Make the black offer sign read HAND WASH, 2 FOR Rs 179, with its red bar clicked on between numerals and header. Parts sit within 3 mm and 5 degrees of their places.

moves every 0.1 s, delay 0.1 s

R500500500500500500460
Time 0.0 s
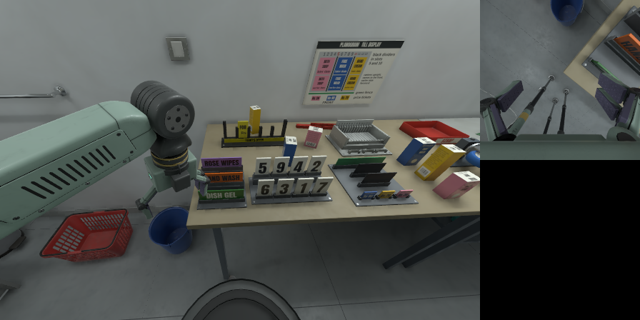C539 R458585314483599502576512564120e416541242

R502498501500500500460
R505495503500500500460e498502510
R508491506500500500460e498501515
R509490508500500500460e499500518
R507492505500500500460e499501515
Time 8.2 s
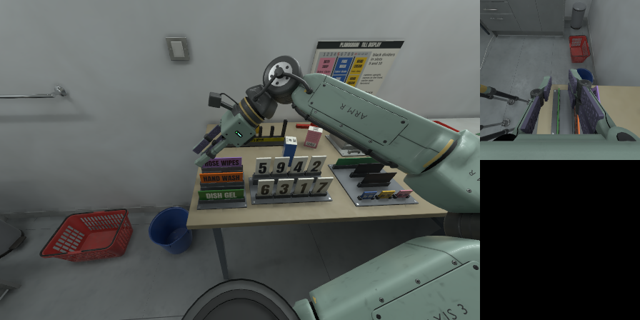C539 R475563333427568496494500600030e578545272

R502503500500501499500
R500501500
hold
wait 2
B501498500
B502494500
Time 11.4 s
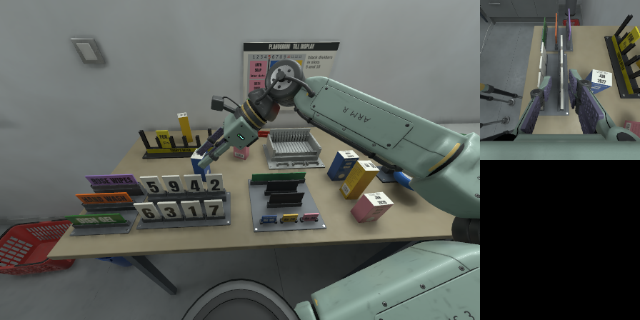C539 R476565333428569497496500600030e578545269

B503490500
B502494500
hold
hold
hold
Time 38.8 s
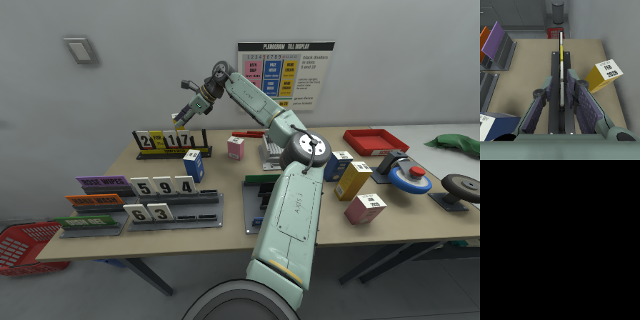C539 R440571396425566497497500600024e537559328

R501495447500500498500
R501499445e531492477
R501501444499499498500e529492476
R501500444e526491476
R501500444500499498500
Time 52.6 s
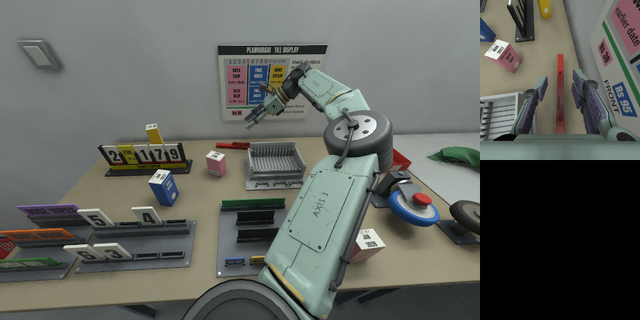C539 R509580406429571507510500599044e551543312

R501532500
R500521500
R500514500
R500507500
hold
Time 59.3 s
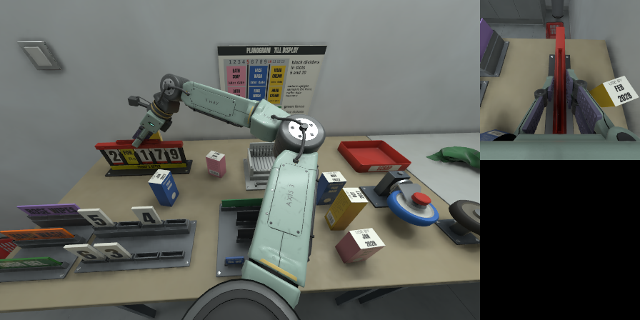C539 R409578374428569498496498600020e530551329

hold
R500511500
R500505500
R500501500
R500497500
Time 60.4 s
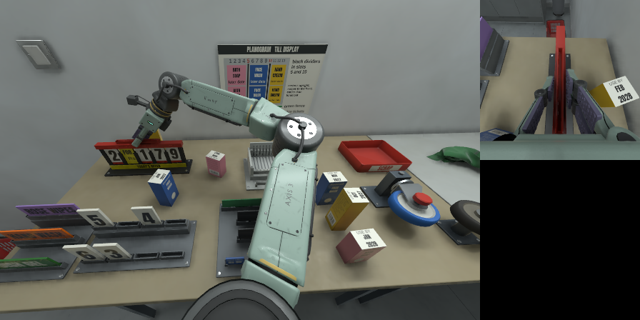C539 R410578373429571497495499600020e529550328

hold
hold
hold
hold
R500499500
R500493500
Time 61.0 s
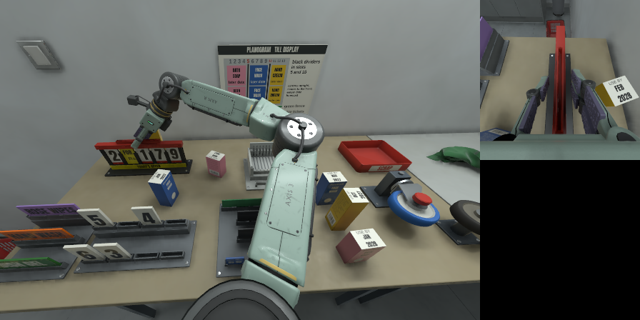C539 R410578374429571497495499600039e529550329

R499484498
R494477489500500501500
R488476479500500501497
R482482467e497494499
R477491458500500501500e497501502
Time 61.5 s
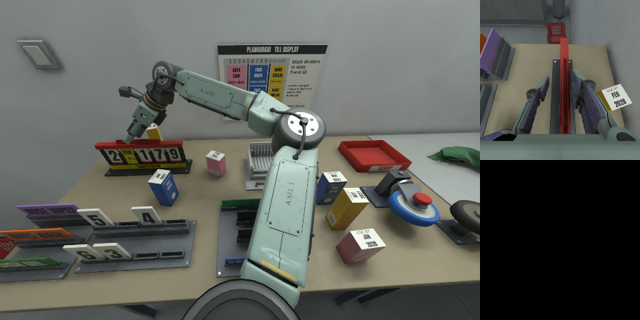C539 R407570369429570497496499600039e528546327

R475497453499500502500e498500501
R475499453499500502500e495501502
R476500453500500502500e492500503
R475500453e488503505
R475500453500500502497e485499504
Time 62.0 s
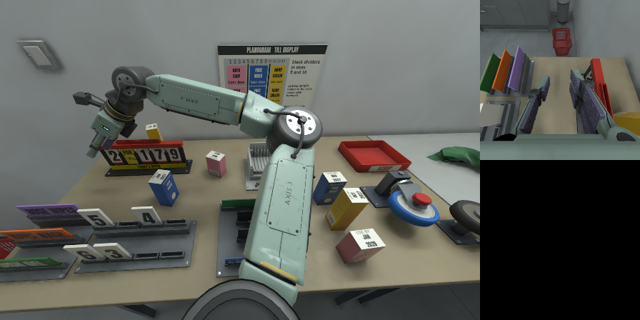C539 R395567346427568498496499600036e526546328

R475500452499500502496e481502506
R476500454e478504508
R475500452500500502500e474502507
R475501454e472501506
R475503453500499502500e469501505
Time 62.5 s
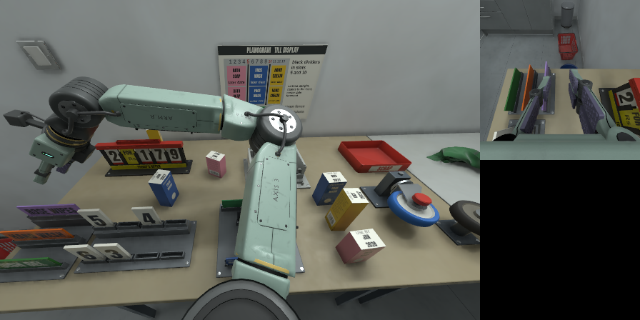C539 R382567322425566498497499600032e516546331

R477510456e468506506
R479519461499500501497e470511507
R486527473e480510505
R492530484500500501500e490509504
R497525494
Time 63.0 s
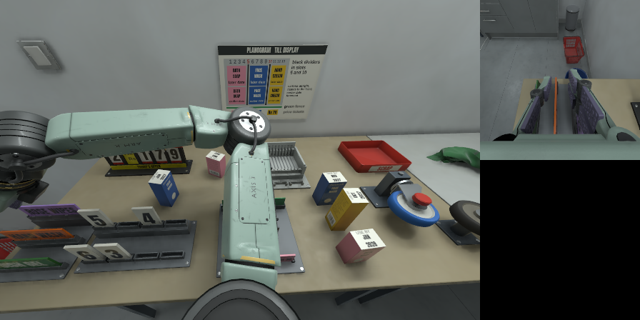C539 R370575301424565497496500600029e501549334

R499517498
R500510500
hold
hold
hold
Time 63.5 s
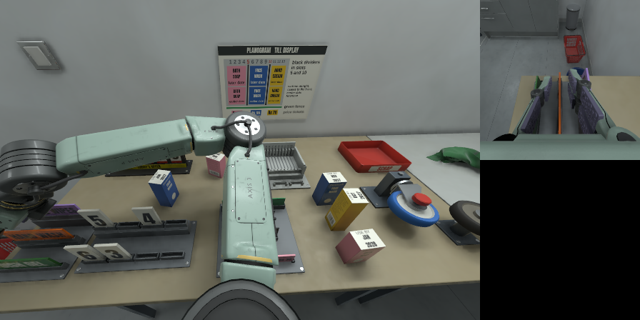C539 R369583299424564497496499600029e500552335

R500506500500500500497
R500513500500500500491
R500519499
R500520499499499500492
R500518499
R500513500
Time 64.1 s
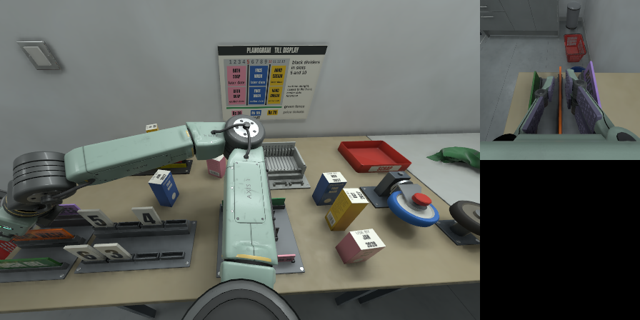C539 R369589299424564497496500600017e500555336

R500507500
hold
hold
R500500500500500500483
hold
hold
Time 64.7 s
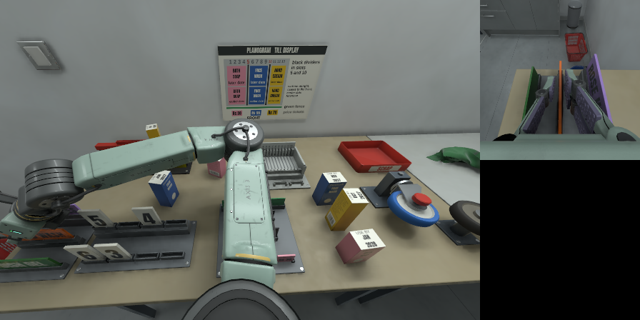C539 R369593299424564496495500600016e500557337

hold
hold
hold
hold
hold
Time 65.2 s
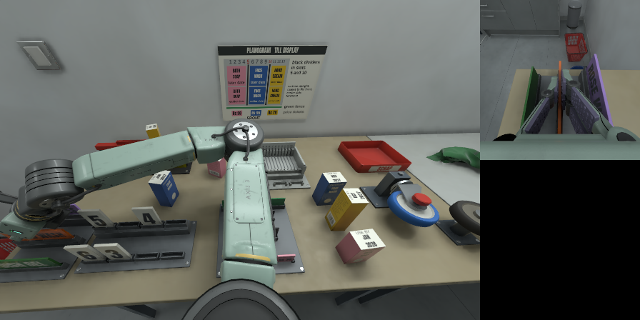C539 R369593299424564496495500600003e500557337

R500498500
R500491500
R500481500
R501470500
R501461502
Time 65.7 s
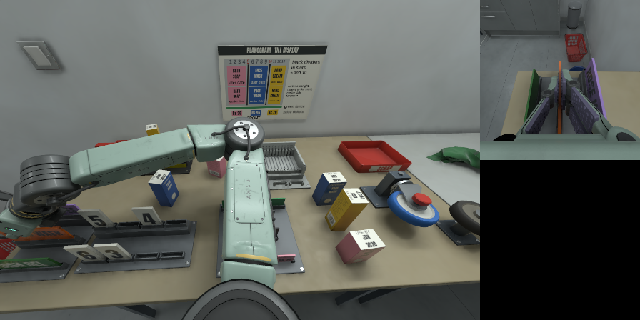C539 R369589299424564496495500600003e500555336

R503452506
R505447512
R509452522
R513461533
R518474544
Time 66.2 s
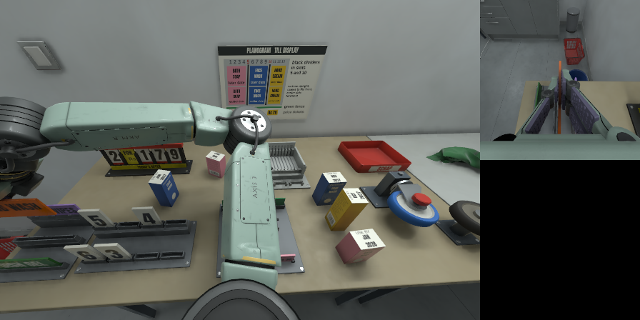C539 R372566304424565496495500600003e502548334

R521487549
R522496551
R523499553
R523501553
R523501554
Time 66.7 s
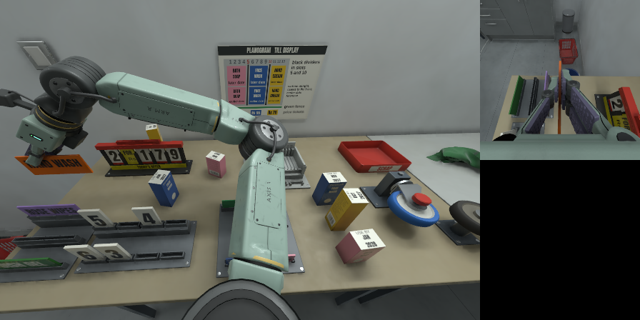C539 R383558329423564496495501600003e513555335

R522500551
R523500552
R523500552
R523501552
R520503546
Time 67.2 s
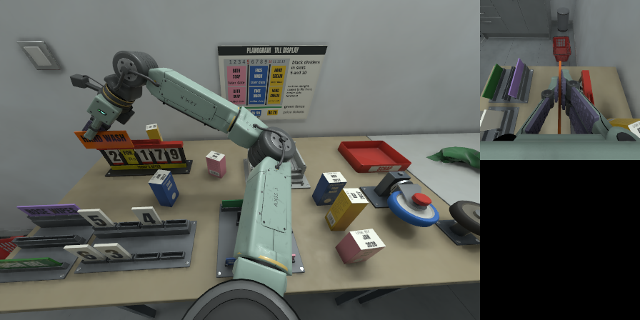C539 R395559356423564496495501600003e518563336

R516506539
R510509525
R505510512
R502507504
hold
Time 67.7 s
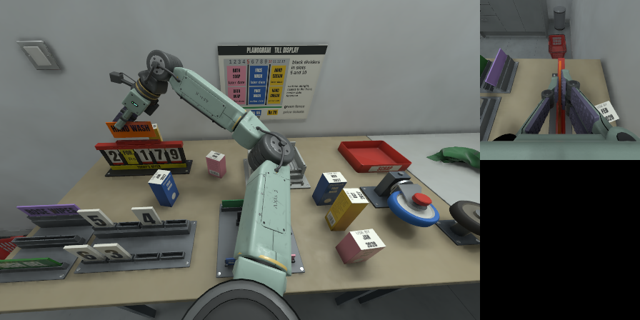C539 R403562373423564496495500600003e518566336

hold
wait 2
R500505500
R499509500
R500512500
R500510500
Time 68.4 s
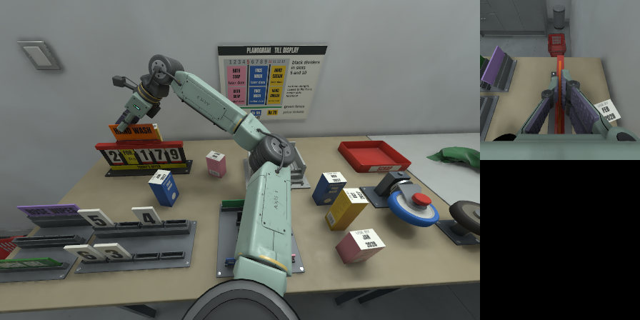C539 R403564373424564496495500600003e519568336

R500509500500499500500
R500508500500498500500
R500505500
hold
R500503500500499500500
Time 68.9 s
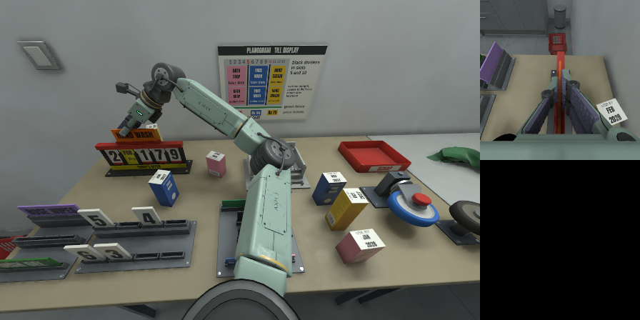C539 R403568373423564495494500600003e520570336

hold
R500500500500500500500
hold
hold
hold
R500500500500500500516
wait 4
